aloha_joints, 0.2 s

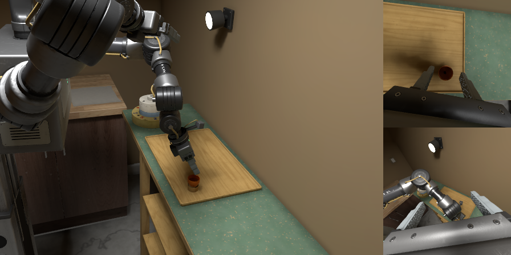R joints 146 48 -88 141 -50 5 -26, 396 -99 583, 57 66 -50, 78 -62 7, 110. L joints 94 -10 -117 88 -66 -22 7, 546 -46 111, 45 -2 -89, -4 -100 0, 62. Torso joints 865. Base. Camera 254 -1030 797, 24 86 -46, 97 -23 6
[1.633, -0.179, -2.040, 1.534, -1.145, -0.385, 0.118, 0.56, 2.556, 0.830, -1.542, 2.454, -0.866, 0.081, -0.459, 1.00, 0.865, 0.000, 0.000, 0.000]

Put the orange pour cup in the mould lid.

[1.612, -0.185, -2.053, 1.515, -1.130, -0.397, 0.101, 0.56, 2.556, 0.831, -1.542, 2.455, -0.865, 0.080, -0.459, 1.00, 0.865, 0.000, 0.000, 0.000]
